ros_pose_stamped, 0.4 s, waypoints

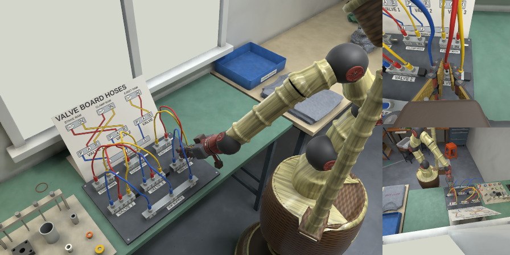R 513 196 108, 73 -10 -67, -12 -99 1, 12. Base. Camera 23 892 1049, 39 -61 -69, -84 -54 -1
pose: {position: {x: 0.5133, y: 0.1959, z: 0.1080}, orientation: {x: 0.913, y: -0.054, z: 0.404, w: 0.029}}
gripper: {position: 0.0119}
base: {forward: 0.0000, left: 0.0000, turn_left: 0.000}

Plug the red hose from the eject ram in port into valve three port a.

pose: {position: {x: 0.5145, y: 0.1949, z: 0.1026}, orientation: {x: 0.913, y: -0.054, z: 0.404, w: 0.029}}
gripper: {position: 0.0000}
base: {forward: 0.0006, left: 0.0006, turn_left: 0.001}
